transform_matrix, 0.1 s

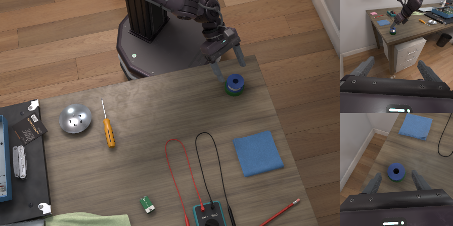R 484 -363 841, 59 -20 -78, -32 -95 0, 76. L 345 65 958, 24 -85 -46, -97 -26 -3, 110. Camera 731 -1031 1969, -26 35 -90, 84 54 -4
right matrix: 0.743 -0.319 0.588 0.484 -0.252 -0.948 -0.197 -0.363 0.620 -0.002 -0.785 0.841; gripper: 0.076
left matrix: 0.091 -0.966 0.243 0.345 -0.457 -0.257 -0.852 0.065 0.885 -0.034 -0.465 0.958; gripper: 0.110

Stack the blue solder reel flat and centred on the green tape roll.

right matrix: 0.744 -0.320 0.587 0.455 -0.253 -0.947 -0.197 -0.354 0.619 -0.002 -0.785 0.875
left matrix: 0.092 -0.966 0.242 0.345 -0.457 -0.257 -0.851 0.065 0.885 -0.033 -0.465 0.958
